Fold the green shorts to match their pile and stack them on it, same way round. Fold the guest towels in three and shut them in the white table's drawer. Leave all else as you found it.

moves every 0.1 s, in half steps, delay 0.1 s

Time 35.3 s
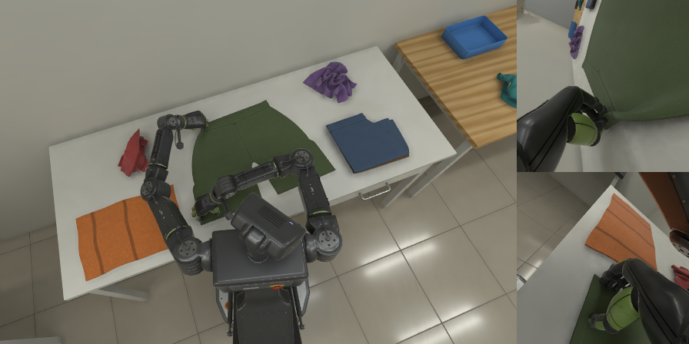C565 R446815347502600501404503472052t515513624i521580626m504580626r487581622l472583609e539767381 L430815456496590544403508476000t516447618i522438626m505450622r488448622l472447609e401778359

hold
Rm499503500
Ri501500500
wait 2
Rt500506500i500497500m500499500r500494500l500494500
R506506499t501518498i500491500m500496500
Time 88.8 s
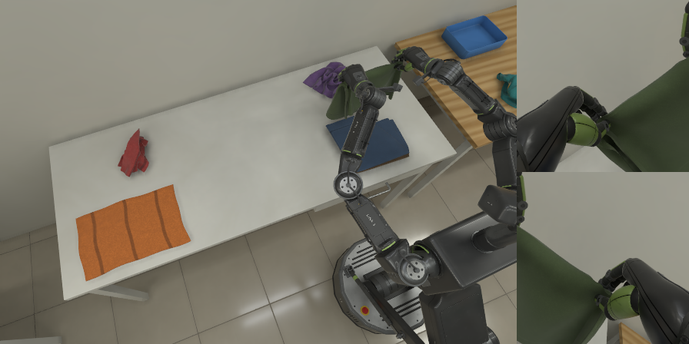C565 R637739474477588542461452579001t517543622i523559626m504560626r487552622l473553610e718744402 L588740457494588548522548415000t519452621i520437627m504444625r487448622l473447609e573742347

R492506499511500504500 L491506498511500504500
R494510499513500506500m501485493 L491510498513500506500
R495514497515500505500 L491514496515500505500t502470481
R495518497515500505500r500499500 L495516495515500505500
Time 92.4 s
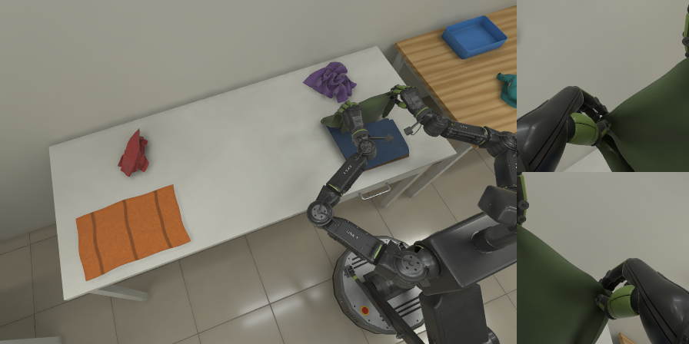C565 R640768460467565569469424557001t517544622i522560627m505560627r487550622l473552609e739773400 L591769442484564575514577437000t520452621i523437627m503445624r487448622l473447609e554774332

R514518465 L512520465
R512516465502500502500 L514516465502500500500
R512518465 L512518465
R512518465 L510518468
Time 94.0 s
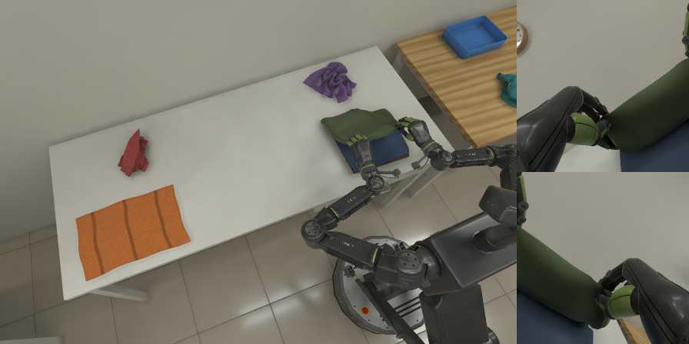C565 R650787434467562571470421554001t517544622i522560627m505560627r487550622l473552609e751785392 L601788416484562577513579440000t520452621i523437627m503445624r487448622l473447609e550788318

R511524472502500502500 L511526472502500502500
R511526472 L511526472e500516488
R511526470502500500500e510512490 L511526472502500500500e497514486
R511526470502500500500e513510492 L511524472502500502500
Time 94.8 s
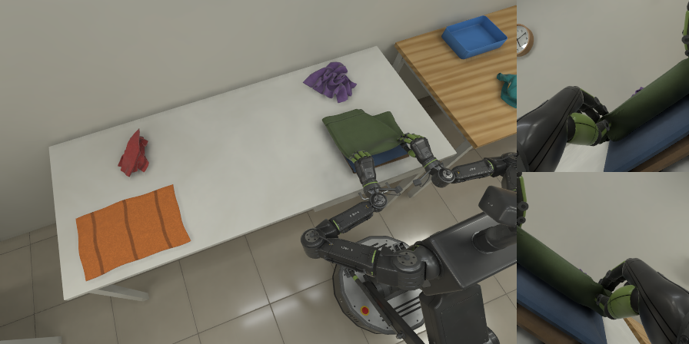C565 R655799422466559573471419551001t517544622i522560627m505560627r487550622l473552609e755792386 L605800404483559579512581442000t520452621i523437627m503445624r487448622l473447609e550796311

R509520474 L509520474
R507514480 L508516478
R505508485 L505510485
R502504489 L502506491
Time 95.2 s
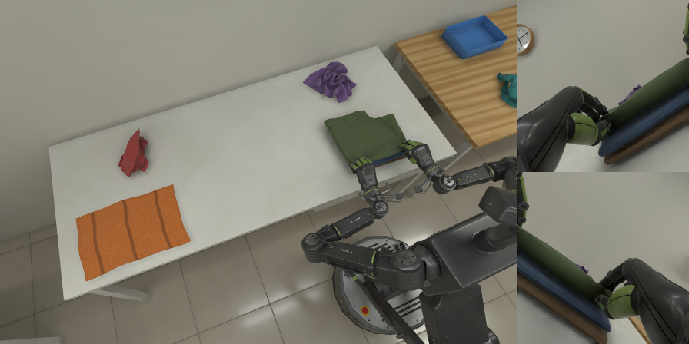C565 R656804417466559573471419552001t517545622i521560627m505560627r487550622l473552609e756795384 L607805399483559579512581442000t520452621i523436627m503445624r487448622l473447609e551800308

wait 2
L499498496
hold
Rt504533480i499472487 Li497530487
Rt502522489i499481492m500491495r500505500l499505500 Lt499482490i497522491m501503497r500496500l499495500
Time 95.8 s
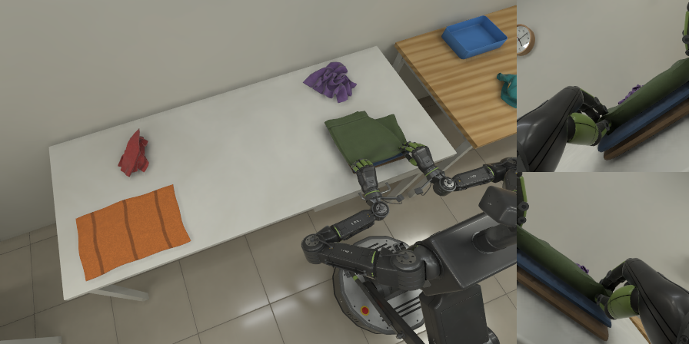C565 R657805416466559573471419552001t517545622i521560627m505560627r487550622l473552609e756795384 L607805398483559579512581442000t520452621i523436627m503445625r487448622l473447609e551800308

R502498498t500498499i500498497m500502498r500515501l497513501 Lt497506501i499505497m501492500r501492500l499491500
Rt499480502i501510498m500510498r500518500l500520500 Lt496524504i500494499m501485501r500481500l499485500
Rt499477502i501512499m500511499r501512499 Lt496527503i500492498m500485501r500485500l501485500
Rt499480502i501512500r500508499 Lt497524502i500490500m500490501r500490499
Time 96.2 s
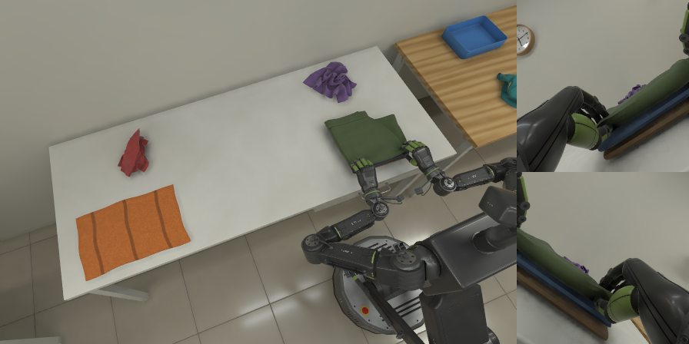C565 R657805416466559573471419552018t516533623i521565625m504566625r487566622l471569610e756795384 L607805398483559579512581442017t517465623i521434626m504434625r487434622l471434610e551800308

Rt499488501i500504500l501503499 Lt498515501i500496500m500497500l501495500
Rt499490501 L502502500500500500500t498513501r500499500
R500502498t499490501r500501500 Lt498513501i500501500
Rt499489501 L500504498t498513502
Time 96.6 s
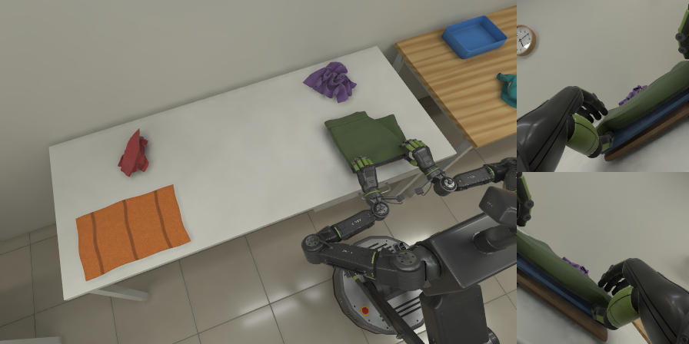C565 R657804416466559573471419551031t515526623i521572625m504572625r487571622l473574609e756795384 L607805398483559579512581443031t515473623i521428625m504428625r487428621l473427609e551800308

R500500498t499489502i500499501 L499502496t499514502
R502500498t499489502m500499500 L501502496t499514502
R501500496i500499500 L501502496t499514502
R501502496t499490501 L501502496t499514502
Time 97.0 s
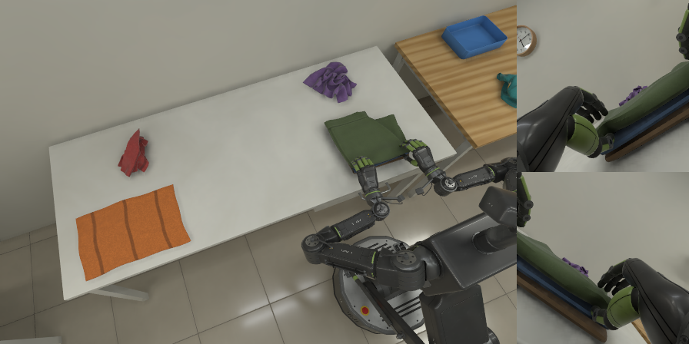C565 R657803415465559573471419551033t515523624i521572626m504572625r487572622l473574609e756795384 L607804397483558579512581443032t515476624i521428625m504428625r487428622l473427609e551800308

R501502496 L501502494t499514501
R501500496t500490501 Lt499514501
L501504496t499514501
hold
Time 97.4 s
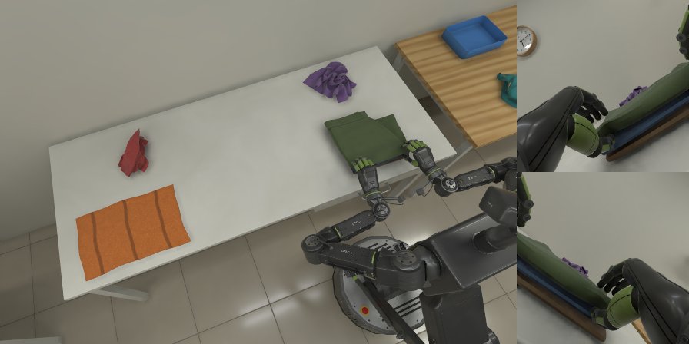C565 R657803415466559573471419551035t515521624i521571625m504571625r487572622l473574609e756795384 L608804396483558579512581443035t515478624i521428625m504428625r487428622l473427609e551800308

R500502498t500492501 L502504498
hold
Rt500493501 L500504498
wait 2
R501500494 L503504493498500498500e498496502
R504498487498500498500t500494500 L504502487t499512501
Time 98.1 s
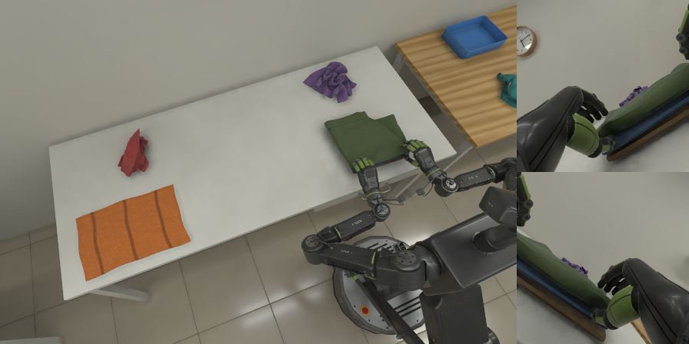C565 R657803414466559573471419551036t515521625i521571625m504571625r487572622l473574609e756795384 L608804396483559579512581443036t515479625i521428625m504428625r487428622l473427609e551800307

R507494482498500498500t500499500 L505496483496500499500t500508500
R508490478496500499500t500502499i500504500m500504500r500504500l500504500e503492504 L508490478495500497500t501497499i500497500m500497500r500496500l500496500
R507490480496500499500t500503499 L510486476493500497500t501493499
R504492487496500499500 L508486478491500498500t501493499
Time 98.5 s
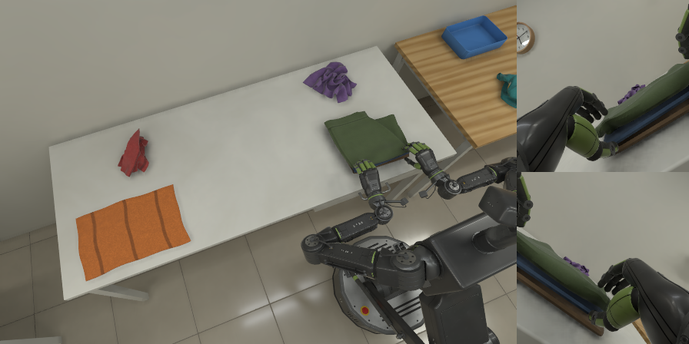C565 R659802410466561572471421554042t515517625i521573625m504573625r487574622l473576609e757795384 L609803392484562577514579440046t515487625i521427625m504426625r487426622l473424610e551800307

R501496494498500498500 L506490487493500497500
Lt500498500
R500498500
hold
hold
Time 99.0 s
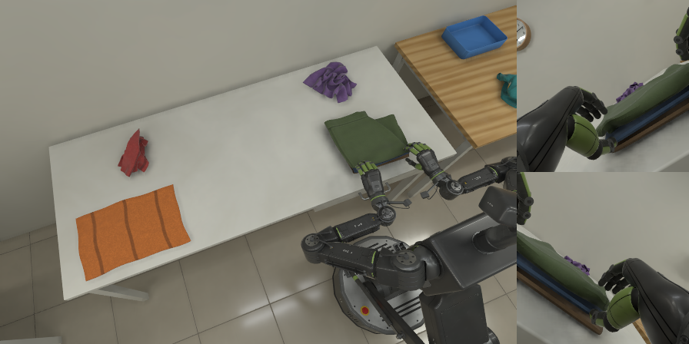C565 R659802409467562571470422555042t515518624i521575625m504575625r487576622l473578609e757794384 L610802390485565575515576437042t515482624i521425625m504425625r487424622l473423610e551799308

hold
hold
R500500500
L500500500
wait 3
R500494498 L500494498
R500482498e500482500 L500482498e498480502
R500464498e500464500 L500464500e498462502
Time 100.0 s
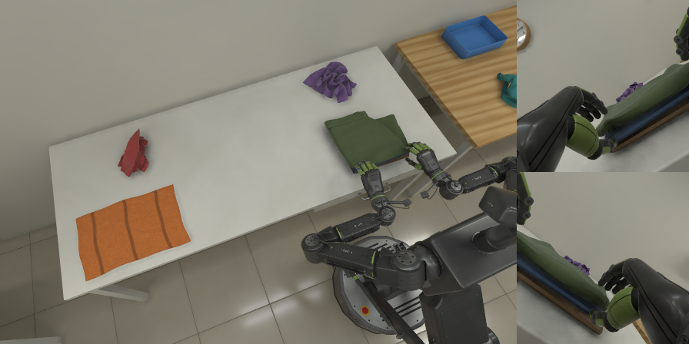C565 R659802410467562571470422555042t515518624i521575625m504575625r487576622l473578609e757794384 L610802390485565575515576437042t515482624i521425625m504425625r487424622l473423610e551799308

R500450500e502454500 L500450500e500454502
R500446500e500454502 L500446498e500454502
R500448498e500456502 L500448498e500456502
R500454498e500456500 L500454498e500456502
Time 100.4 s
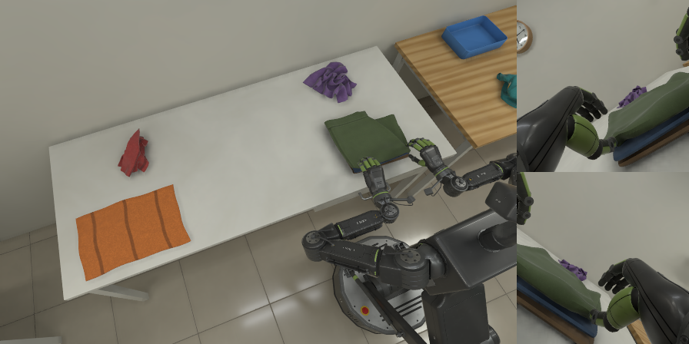C565 R659792410467563571470422555042t515518624i521575625m504575625r487576622l473578609e757785384 L610792390485565575515576437042t515482624i521425625m504425625r487424622l473423610e550790309

R500460498e502458498 L502460498e500458500
R500472500e502464498 L500472500e501464496
L500488500
R500498498 L500498498
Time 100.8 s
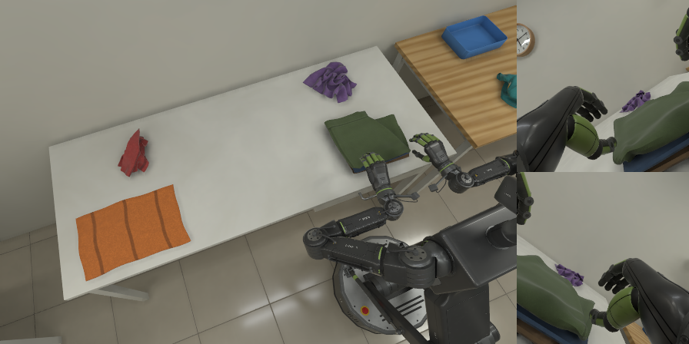C565 R659784410467562571470422555042t515518624i521575625m504575625r487576622l473578609e757776384 L610784390485565575515576437042t515482624i521425625m504425625r487424622l473423610e551782309

hold
hold
hold
R498496509495500497500t500498500i500503500m500503500r500503500l500502500 L497496507496500499500t500502500i500497500m500497500r500498500l500497500
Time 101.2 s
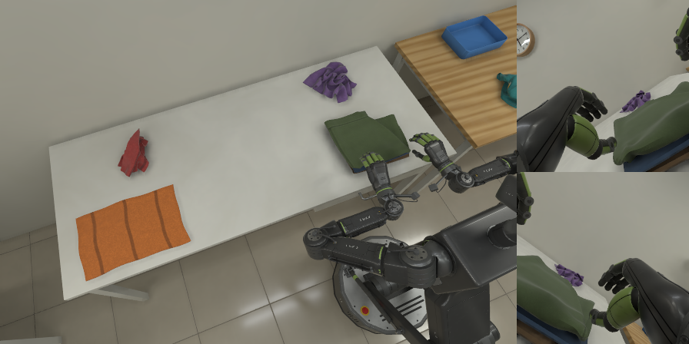C565 R659784410467562571470422555042t515518624i521575625m504575625r487576622l473578609e757776384 L610784390485565575515576437042t515482624i521425625m504425625r487424622l473423610e551781308

R493494520491500496500 L491494516490500500500
R488490533485500495500t500498500i500502500r500502500l500502500 L485490527484500499500t500502500
R486490543478500492500 L482488536479500498500
R485488550474498491500 L479488541477500496500
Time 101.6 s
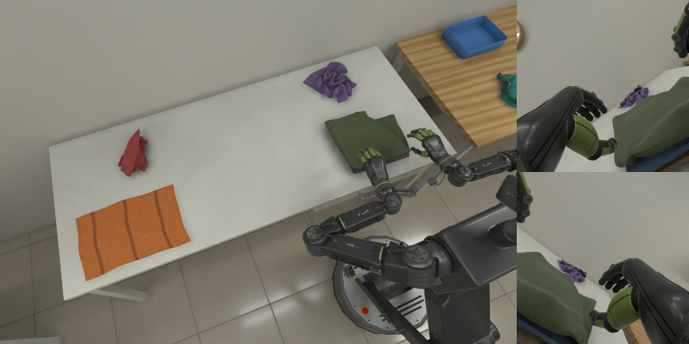C565 R657783415469570565467428561046t515516624i521578625m504578625r487578622l473580609e756774386 L608783394485571568515570430046t515484624i521423625m504422625r487422622l472420610e550779311

R483488552472500491500 L477490541475500497500
R483490552472502491500 L477490539473502497500e493456526
R483492550472502491500 L476492537473502495500
R483494550472504489500e470466526 L474494535472502493500
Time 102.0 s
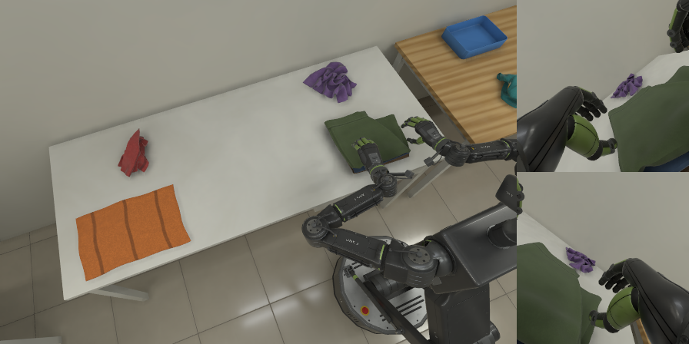C565 R654783426475584549463445575047t515516624i521578625m504578625r487578622l473580609e753767391 L603782403488584553516555418047t515484624i521422625m504422625r487422622l472420610e549771316

R483494550472504489500 L474494535472504491500
R482494548474504491500 L474494535472504491500
R482494548474506491500 L476494533472504491500
R485496550473506489500 L476494533472504491500
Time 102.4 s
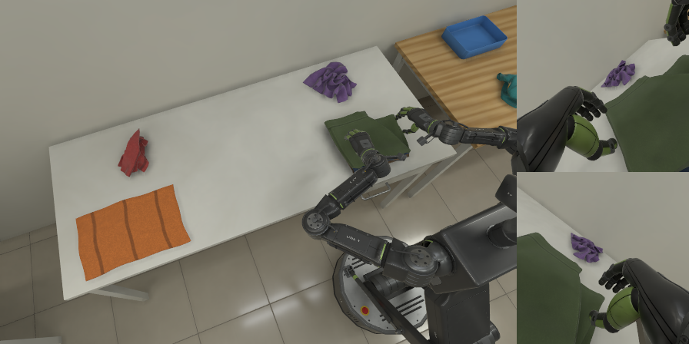C565 R650782436482594530462465586047t515516624i521578625m504578625r487578622l473580609e746761396 L598782410494594534517535408047t515484624i521422625m504422625r487422622l472420610e548763320

R485496550474504491500 L475496531472504493500
R486496545474504493500 L476496527474504493500
R487496539476504492500 L480496524478504492500
R491496528482504493500 L483496517483504495500
